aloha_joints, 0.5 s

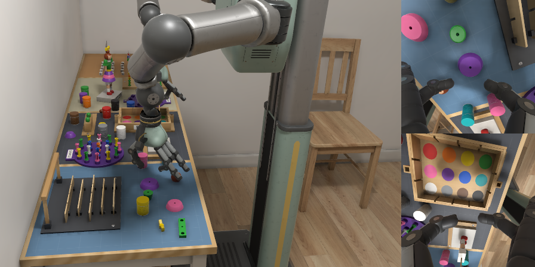R joints 101 37 -121 137 -67 -12 -8, 334 -172 113, 0 -1 -100, -98 -22 0, 30, tips 0 -25 129, 23 100 132, 0 23 131, -23 103 129. L joints 95 43 -125 126 -62 -15 -40, 366 208 58, -2 1 -100, 87 -49 -2, 47, tips 0 35 135, 23 -97 134, 0 -30 133, -23 -101 131. Torso joints 785. Base. Camera 421 1310 723, -16 -88 -44, -99 15 5
[1.654, 0.744, -2.185, 2.206, -1.081, -0.255, -0.704, 0.37, 0.000, 0.035, 0.135, 0.023, -0.097, 0.134, 0.000, -0.030, 0.133, -0.023, -0.101, 0.131, 1.763, 0.654, -2.120, 2.395, -1.167, -0.205, -0.133, 0.24, 0.000, -0.025, 0.129, 0.023, 0.100, 0.132, 0.000, 0.023, 0.131, -0.023, 0.103, 0.129, 0.785, 0.000, 0.000, 0.000]

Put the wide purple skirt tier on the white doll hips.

[1.641, 0.755, -2.194, 2.184, -1.065, -0.269, -0.750, 0.42, 0.000, 0.036, 0.132, 0.023, -0.103, 0.129, 0.000, -0.035, 0.134, -0.023, -0.103, 0.129, 1.763, 0.652, -2.119, 2.396, -1.168, -0.204, -0.130, 0.24, 0.000, -0.025, 0.129, 0.023, 0.102, 0.129, 0.000, 0.023, 0.131, -0.023, 0.104, 0.129, 0.785, 0.000, 0.000, 0.000]
